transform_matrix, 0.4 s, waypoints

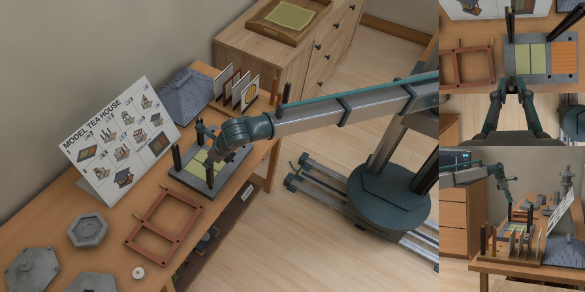R 792 -612 196, 0 -42 -91, -100 -1 0, 19. Base. Camera 1373 -176 1182, -52 -35 -78, -56 83 0
matrix: 0.007 -1.000 0.001 0.792 -0.907 -0.007 -0.420 -0.612 0.420 0.002 -0.907 0.196; gripper: 0.019
base: 0.000 0.000 0.000

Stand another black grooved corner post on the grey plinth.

matrix: 0.006 -1.000 0.001 0.792 -0.907 -0.006 -0.420 -0.612 0.420 0.002 -0.907 0.172; gripper: 0.000
